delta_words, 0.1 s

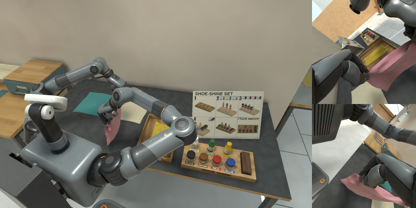R -288 755 729, -3 100 2, -97 -4 26, 0, tips 17 38 123, 24 54 125, 6 52 124, -14 43 56. L -237 730 919, 1 100 -2, -96 1 27, 0, tips 17 -33 123, 23 -47 124, 6 -44 123, -14 -43 56. Base. Camera 994, -2 66 75, 100 3 0

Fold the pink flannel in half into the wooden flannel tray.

R right 34 near 4 tipaway 0t504530485i499482492m500487493r500499500 L right 34 near 5 tipaway 0t504469487i499515493m500511493r500500500 B500500500
